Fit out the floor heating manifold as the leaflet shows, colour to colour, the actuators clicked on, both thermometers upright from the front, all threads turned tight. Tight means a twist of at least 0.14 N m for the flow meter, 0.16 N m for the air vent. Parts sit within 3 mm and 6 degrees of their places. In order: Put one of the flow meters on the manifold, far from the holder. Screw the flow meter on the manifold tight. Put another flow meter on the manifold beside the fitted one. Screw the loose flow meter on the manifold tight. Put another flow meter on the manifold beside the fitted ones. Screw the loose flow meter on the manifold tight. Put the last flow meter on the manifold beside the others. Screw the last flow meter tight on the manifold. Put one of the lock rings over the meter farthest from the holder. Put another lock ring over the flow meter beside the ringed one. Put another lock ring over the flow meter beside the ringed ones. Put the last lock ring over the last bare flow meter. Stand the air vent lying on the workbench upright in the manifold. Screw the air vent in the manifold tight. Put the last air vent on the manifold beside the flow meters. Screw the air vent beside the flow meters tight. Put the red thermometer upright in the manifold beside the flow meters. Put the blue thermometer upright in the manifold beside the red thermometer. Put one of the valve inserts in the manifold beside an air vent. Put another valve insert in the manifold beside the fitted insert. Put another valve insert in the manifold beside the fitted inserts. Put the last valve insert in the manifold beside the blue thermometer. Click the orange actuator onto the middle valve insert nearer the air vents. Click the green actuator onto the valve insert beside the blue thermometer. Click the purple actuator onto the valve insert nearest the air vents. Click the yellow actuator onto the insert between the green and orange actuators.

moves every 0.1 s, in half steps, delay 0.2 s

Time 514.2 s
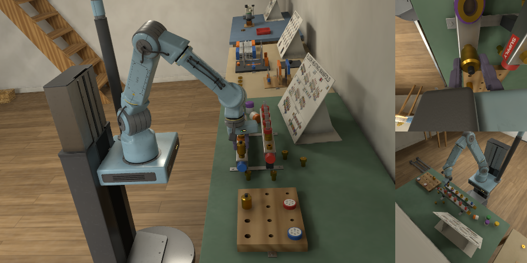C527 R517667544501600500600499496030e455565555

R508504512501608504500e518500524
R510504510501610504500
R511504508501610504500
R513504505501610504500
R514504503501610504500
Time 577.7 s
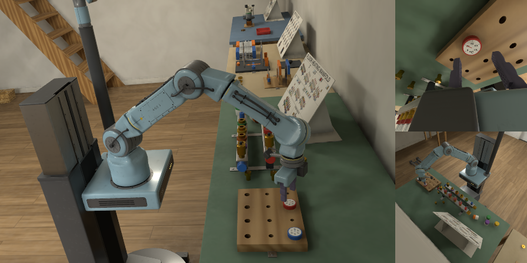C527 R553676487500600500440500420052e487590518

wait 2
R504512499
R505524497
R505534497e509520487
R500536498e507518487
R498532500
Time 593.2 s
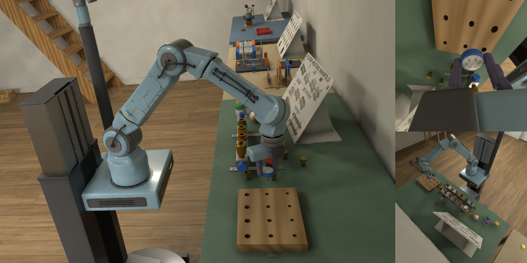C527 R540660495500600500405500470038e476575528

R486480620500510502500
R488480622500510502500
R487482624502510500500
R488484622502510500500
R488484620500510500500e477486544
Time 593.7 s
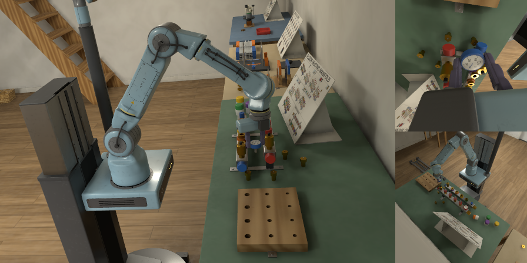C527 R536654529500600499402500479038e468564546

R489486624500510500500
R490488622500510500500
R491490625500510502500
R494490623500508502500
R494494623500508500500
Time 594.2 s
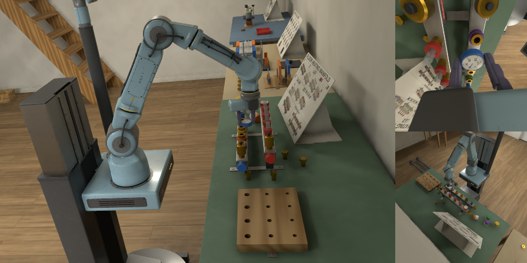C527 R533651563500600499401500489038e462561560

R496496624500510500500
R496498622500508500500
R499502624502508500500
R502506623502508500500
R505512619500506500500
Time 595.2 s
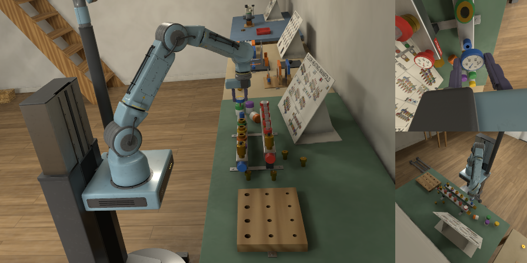C527 R535655627500600499400500503038e469572590

R502506498
hold
hold
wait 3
R500500500500502500500
hold
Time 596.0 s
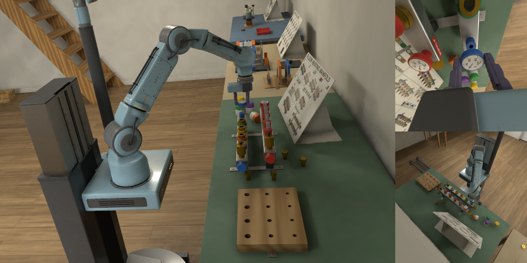C527 R536659628500600500400500503038e472575592

hold
hold
R498504502
R496506501
R496508501
R498508500
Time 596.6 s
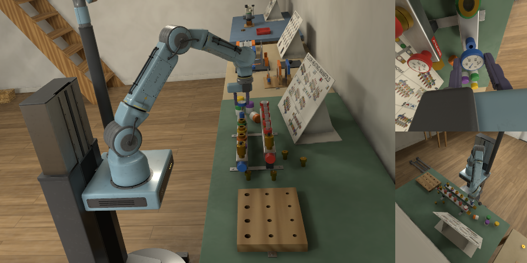C527 R536660628500600500400500503038e472575593

R500516500
R500520500
R500514500
hold
R500500500
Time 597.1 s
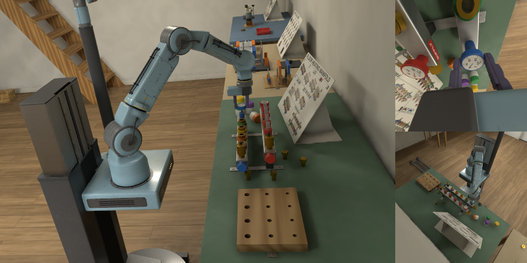C527 R536664628500600500400500503038e472576593

hold
R500502500
R500512500
R500522500e513508496
R500524500e513508496
R500520500e508508502
hold
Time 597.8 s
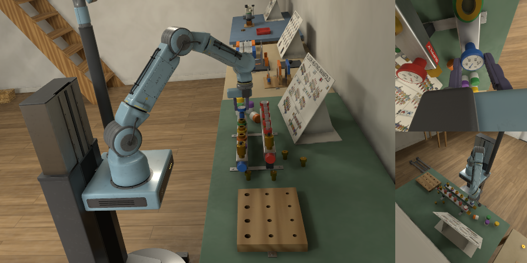C527 R535667628500600500400500503038e474577593

hold
hold
R500504500500500500510
hold
hold
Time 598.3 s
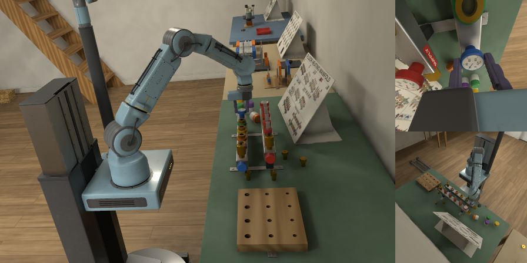C527 R535669628500600500400500503039e475578593

R500498500
R502498500
R506498499
R506490499
R504474501
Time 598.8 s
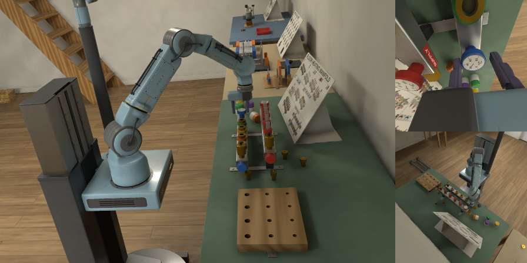C527 R536669628500600500400500503048e475578593

R501458494502498500500
R504448480505496503500
R511444455509494506489
R517440428513492507500
R521444406517490507500
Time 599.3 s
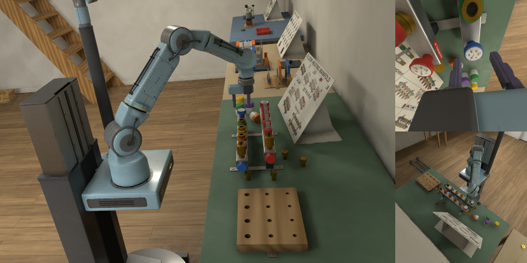C527 R537659625499600503400499501048e473575590

R521454396518488510500
R522464390520488510500
R523468388524486511500
R522474390527486509500
R525482387527486509500
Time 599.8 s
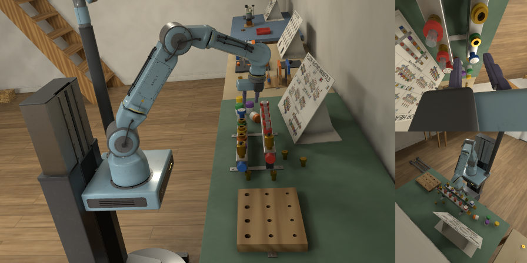C527 R542646598489598519401491490037e474569571

R523488386529484510500
R523494388529484510500
R523500384529486508500
R523508386529486506500
R521516386531486506500
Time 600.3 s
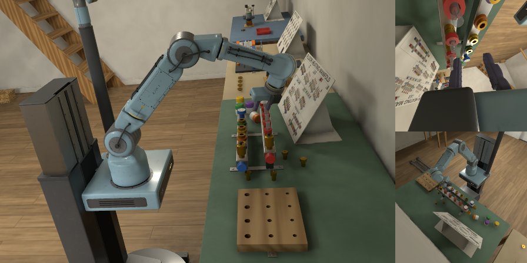C527 R548642566476588541405487473037e481574549

R520528390529486506500
R519542394528488504500
R518558402528490504500
R513576415526490503500
R510596433524492503500
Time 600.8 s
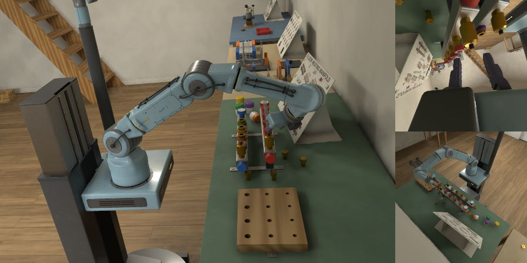C527 R554649536466573560409492458037e492593525

R503604456522492502500
R498602479518494502500
R494584499510496502500
R491558513504498501500
R491530516502500500500
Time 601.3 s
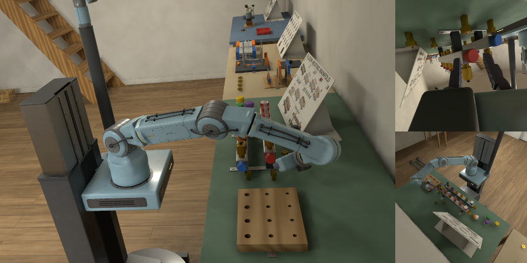C527 R555675523460558570413499451037e500622510

hold
R500502500
hold
hold
hold
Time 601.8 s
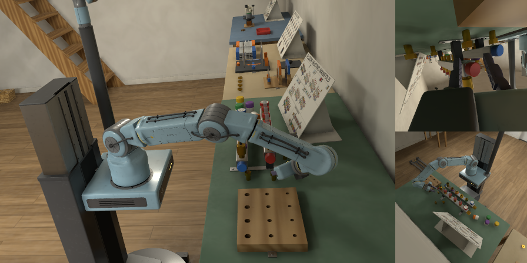C527 R554681525459557571413500451037e501624510

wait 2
R496506509500486500500
R492514519500476500500
R489520526500482500500
R483520525
R482518521
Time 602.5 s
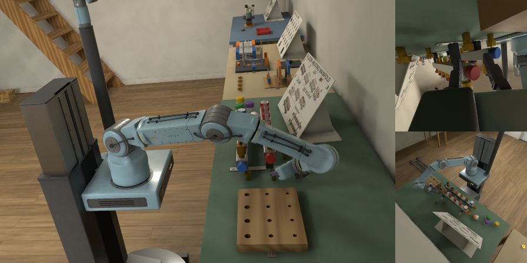C527 R553683528452557566419500441037e503626512

R484516517
R490508508
R494502501500500500463
hold
R500500498
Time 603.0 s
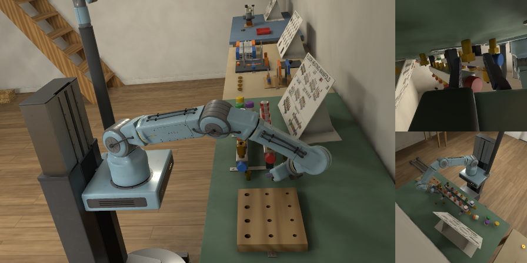C527 R549687532451557566420500441037e502623513

hold
hold
hold
hold
hold
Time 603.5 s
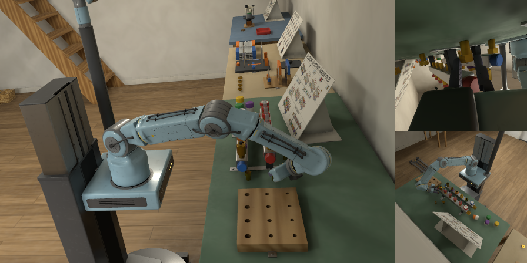C527 R549687532451557566420500441022e502622513

hold
hold
R500500502
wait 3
R508492491
R514482482
R517474475
R522470472
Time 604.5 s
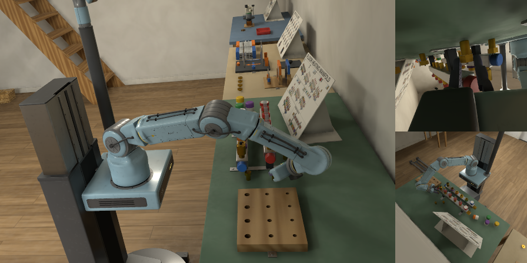C527 R549686531451557566420500440021e502623513

R524470470
R522472470
R513466476500494492500
R494460489498482477500e490444508
R480450496495474466500e477396514
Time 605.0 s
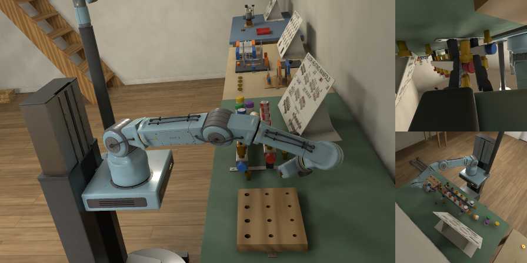C527 R555678523451557566420500441020e504631512

R473450503492466458500e464378515
R466450505492452449500e449368520
R463450513489442445500
R460454518485432444500
R457458522482420445500
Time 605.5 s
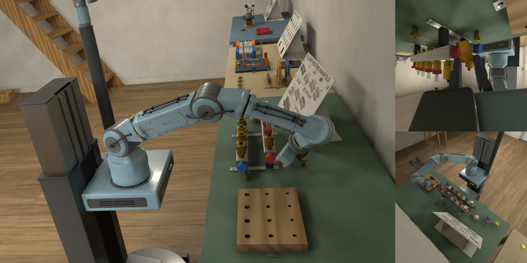C527 R550666522457576549444520419020e496605516

R454462523477416451500
R458468524474414458500
R458470528470410467500
R458474528464410474500
R457476530461410482500
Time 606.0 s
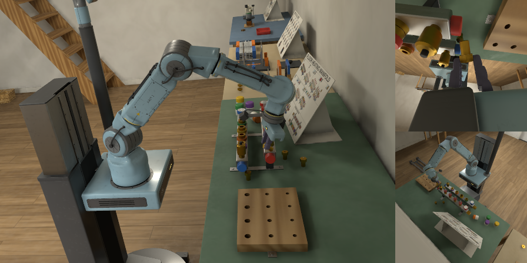C527 R538655528478597507525513404020e475574527

R457478532457412489500
R458482534451414498500
R455484540446416505500
R452488547442418513500
R455500550439424518500
